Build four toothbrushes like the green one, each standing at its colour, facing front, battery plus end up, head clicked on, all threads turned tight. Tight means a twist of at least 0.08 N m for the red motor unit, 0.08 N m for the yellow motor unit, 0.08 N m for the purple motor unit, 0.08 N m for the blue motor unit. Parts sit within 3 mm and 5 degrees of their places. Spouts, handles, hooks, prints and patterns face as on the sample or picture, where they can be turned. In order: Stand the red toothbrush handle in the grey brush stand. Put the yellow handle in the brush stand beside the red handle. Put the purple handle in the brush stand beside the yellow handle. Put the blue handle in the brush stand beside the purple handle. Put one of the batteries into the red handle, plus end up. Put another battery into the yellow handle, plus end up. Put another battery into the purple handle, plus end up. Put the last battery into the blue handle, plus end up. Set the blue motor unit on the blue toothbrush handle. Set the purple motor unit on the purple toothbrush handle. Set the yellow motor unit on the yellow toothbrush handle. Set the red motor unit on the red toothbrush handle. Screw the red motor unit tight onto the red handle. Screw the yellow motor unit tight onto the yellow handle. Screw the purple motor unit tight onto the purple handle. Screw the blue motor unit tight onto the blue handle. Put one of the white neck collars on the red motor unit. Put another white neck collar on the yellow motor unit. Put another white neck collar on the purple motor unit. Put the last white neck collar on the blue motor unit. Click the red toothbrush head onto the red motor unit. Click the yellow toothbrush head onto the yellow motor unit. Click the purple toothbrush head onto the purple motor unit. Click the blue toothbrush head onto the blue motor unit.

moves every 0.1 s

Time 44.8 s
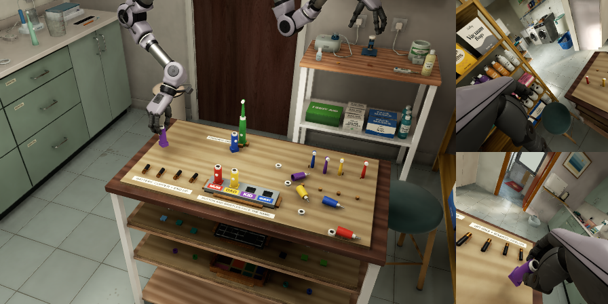C535 R440702571499600492440493421020t514529624i522564625m505565625r488542557l472539552e407617649 L634624633500600500425500566096t515512623i526395624m505394625r484394622l460398603e569633676

R551481477496494498500r500501499l500501499
R551484478497493498500
R553486479498492498500t502516495i499490497m500492497
R556489479499492498500t502512497i499492498m500494498
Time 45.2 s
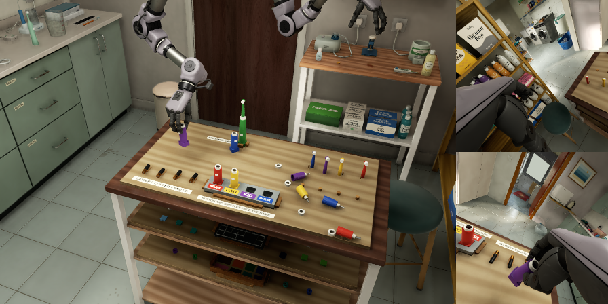C535 R461695562502599488447491416020t515529624i522564626m505564625r488543556l472540551e421628648 L634624633500600500425500566096t515512623i526395624m505394625r484394622l460398603e569633676

R556493479501491498500
R556497478502491498500
R554500478504491498500i499492497
R553503476505491498500
